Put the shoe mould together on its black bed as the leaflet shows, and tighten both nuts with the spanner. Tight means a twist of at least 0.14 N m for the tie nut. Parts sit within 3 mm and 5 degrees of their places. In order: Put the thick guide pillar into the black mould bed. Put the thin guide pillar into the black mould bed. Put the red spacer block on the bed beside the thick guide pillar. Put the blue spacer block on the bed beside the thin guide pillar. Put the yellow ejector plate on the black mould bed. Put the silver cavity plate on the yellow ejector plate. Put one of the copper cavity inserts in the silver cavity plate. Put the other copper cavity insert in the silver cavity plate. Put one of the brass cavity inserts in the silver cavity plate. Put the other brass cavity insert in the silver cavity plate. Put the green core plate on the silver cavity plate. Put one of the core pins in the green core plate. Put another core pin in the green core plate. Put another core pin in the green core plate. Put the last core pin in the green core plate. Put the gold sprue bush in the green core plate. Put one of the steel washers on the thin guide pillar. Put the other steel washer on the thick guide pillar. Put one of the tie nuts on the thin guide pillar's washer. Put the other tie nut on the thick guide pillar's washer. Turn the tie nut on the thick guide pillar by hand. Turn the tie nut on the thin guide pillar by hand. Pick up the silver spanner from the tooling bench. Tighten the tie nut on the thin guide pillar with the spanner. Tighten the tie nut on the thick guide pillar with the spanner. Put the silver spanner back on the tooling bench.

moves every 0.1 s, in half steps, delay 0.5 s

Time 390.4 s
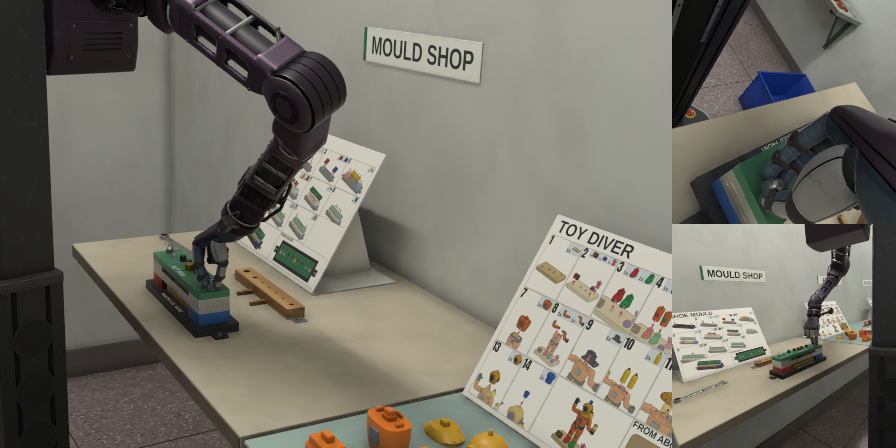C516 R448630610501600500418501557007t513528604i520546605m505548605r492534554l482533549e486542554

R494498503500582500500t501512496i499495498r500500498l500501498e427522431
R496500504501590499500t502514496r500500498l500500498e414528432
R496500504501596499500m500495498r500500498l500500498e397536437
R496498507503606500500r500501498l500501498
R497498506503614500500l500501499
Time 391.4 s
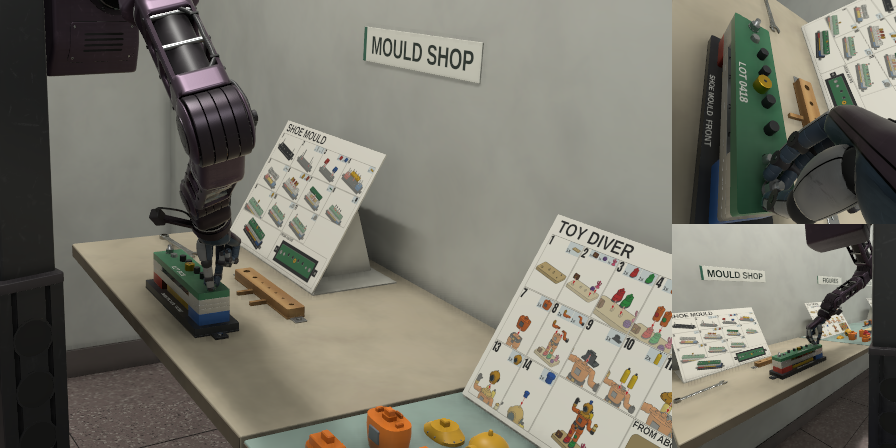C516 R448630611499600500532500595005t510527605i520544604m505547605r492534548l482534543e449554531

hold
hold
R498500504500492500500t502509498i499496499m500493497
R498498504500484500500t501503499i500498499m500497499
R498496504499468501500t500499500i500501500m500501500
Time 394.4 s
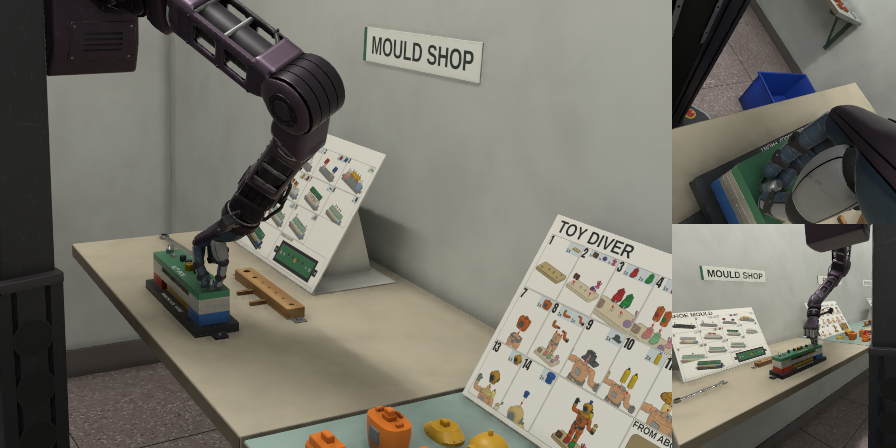C516 R448630610501600500418501557010t512525605i520547606m505547606r492534555l482533550e486542554

R499500501500520500500t501509498i498493498l500500498
R497500503500546500500m500496498r499500498l501500498
R496500501501564499500r499500498
R494500503501574499500t503510497r500500498l500500498
R496500501500578500500t504512496m500496498r500500498l500500498
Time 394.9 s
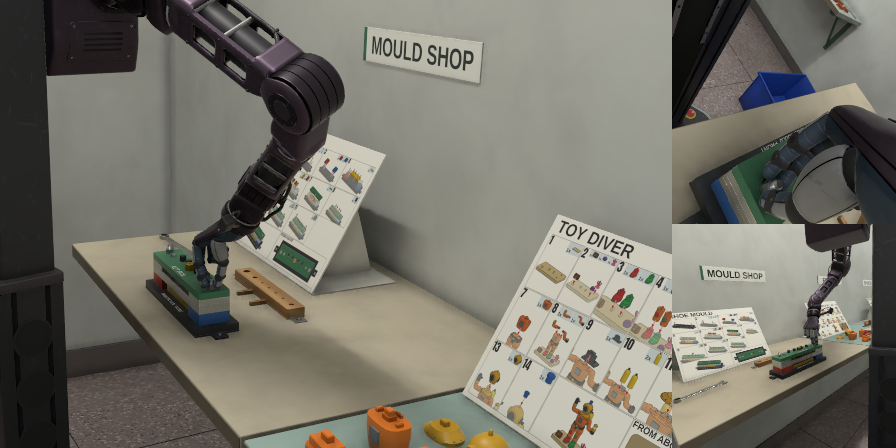C516 R448630610501600500418501557007t512527604i520546606m505546605r492534553l482533548e486542553

R496500501501588501500t504514496i498494497r500500498e411528435
R496500504501596501500r500500498l500501498e393534439
R496500507501606499500m500494497r500501498
R500500506501614499500i500497499e315558458
R501500501500620497500i500499500l500501499
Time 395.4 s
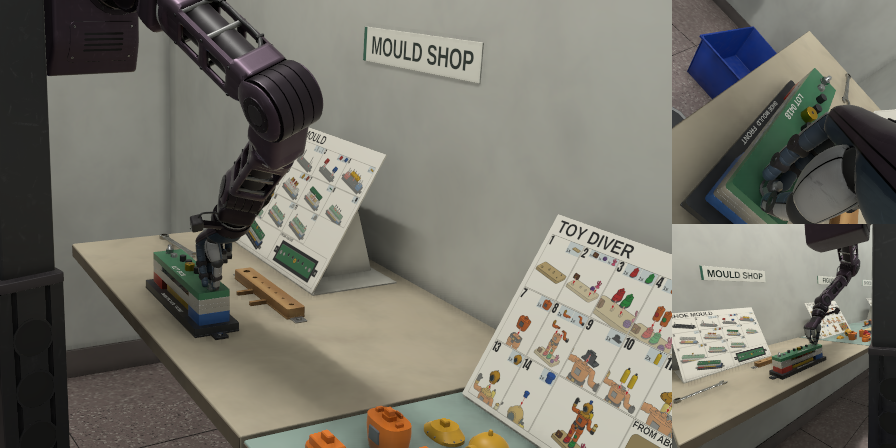C516 R448630611501600499460501591007t511526605i520544606m505546605r492534550l482533546e474545541

R501502499499622499500e291554520
R500502497499602499500t500511496m499492496r500501499
R500504500499554499500t499506498i501500500m499492497
R500506500497518500500t498501500i500498499m499493497r500501500l500500501
R499506499t498500500r500500502
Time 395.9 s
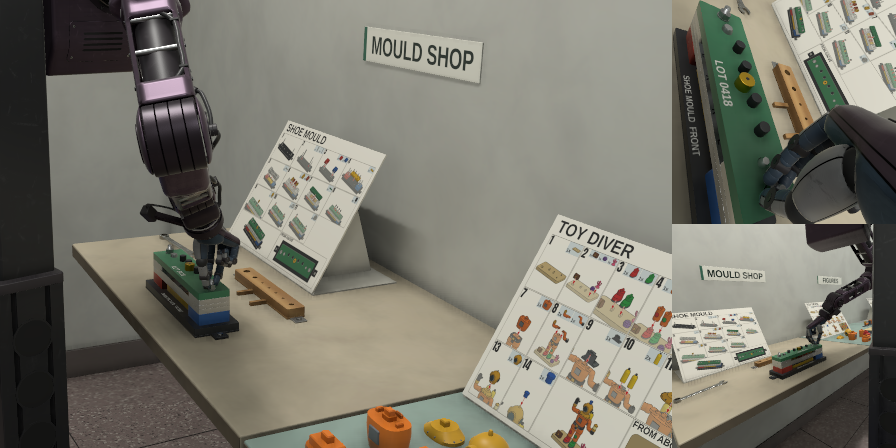C516 R447629611500600501550499586003t514528604i519541604m506547605r492535548l482534544e435557530

Rt499502499m500495498
Rm500496498l501500501
R497504500499492501500t498500500i500502500m500498499r500500502l501499502
R497504500499484501500t498496501i501507501m500503500r500498503l501499503
R497502500499468501500t498493502i501511501m500506500r500498504l501498503e559486478
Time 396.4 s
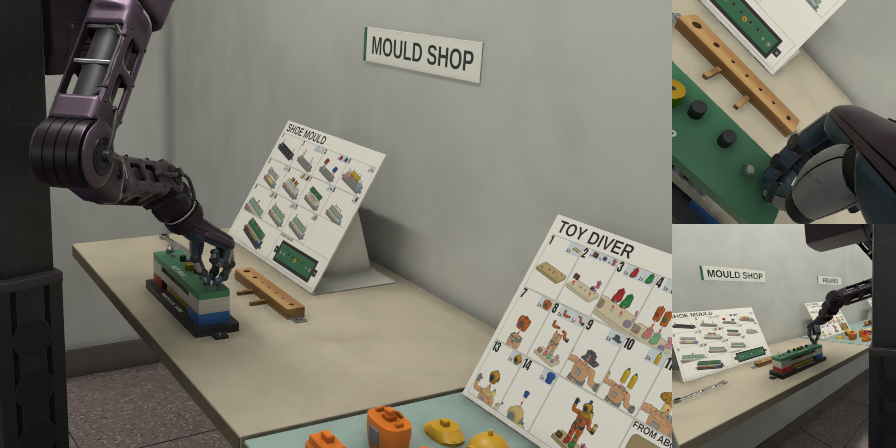C516 R448629611501600500584499554000t515532603i520541604m505547605r492536548l482535544e413562536

R497498503499452501500t498493501i501511501m500507500r500499502l500498503
R497498506500424500500i499507500r500500502l500499502
R497500506500398500500i499503500r500500502
R498500504499386501500
R500500500497386503500m500499500r500500502l500500501
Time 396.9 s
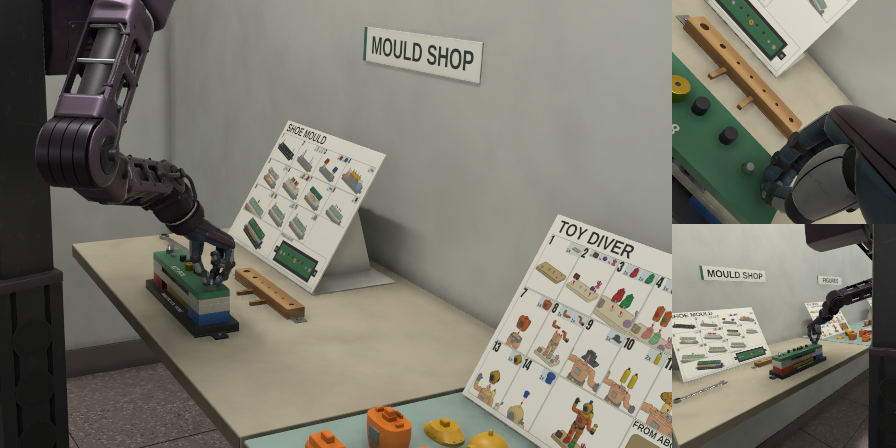C516 R448629610501600500577499563007t514529604i520547605m506550605r492534552l483533547e418561533

R501502499497396503500e653448554
R503504497499408501500l500501501e610462559
R500504500499414501500e586472562
R500502500499418501500
R499500501499420501500
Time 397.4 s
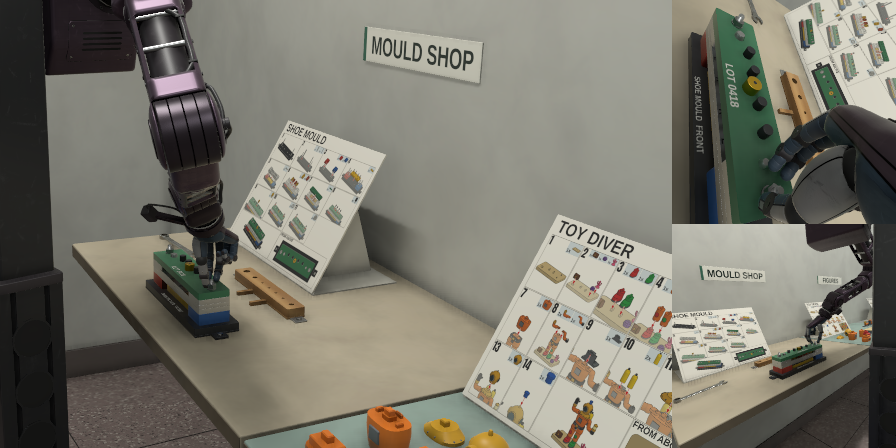C516 R447629611501600500502500600017t513524604i520554605m506555605r492533555l482532549e460549533

R501500501500426500500e549488561
R498500504500450503500
R496500504500478503500
R496498501
Rm500502500
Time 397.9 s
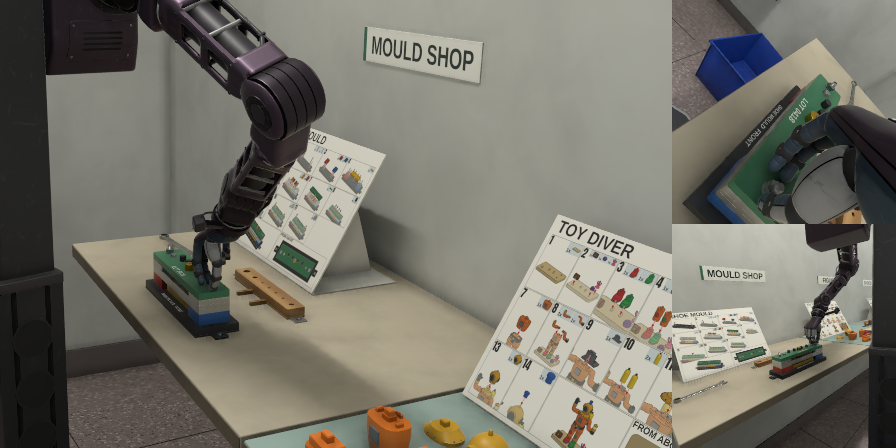C516 R447630610501600499432501573017t513524604i520554605m506554605r492534556l482533550e483542549

hold
Rt500504500i500495500m500496500
hold
Rt500504500i500495500
Rt500499500i500495500m500495500
